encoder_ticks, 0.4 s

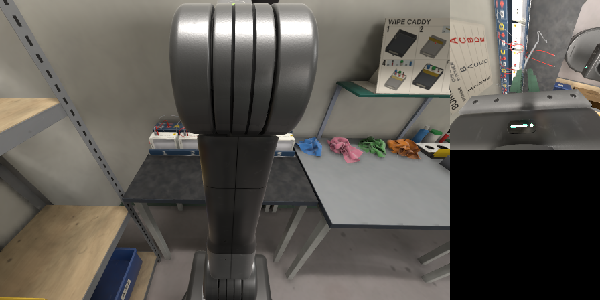R joints -1 9 56 0 95 80, 499 -55 481, 34 0 -94, -92 -20 -33, 11. Torso joints 368. Base. Head 3 38. Camera -84 4 623, 79 4 -62, 5 -100 0
2031,2146,2685,2044,3134,2953,11,368,0,0,2048,2082,2480

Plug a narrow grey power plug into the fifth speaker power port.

2013,2148,2624,2001,3164,2931,0,368,0,0,2048,2082,2480
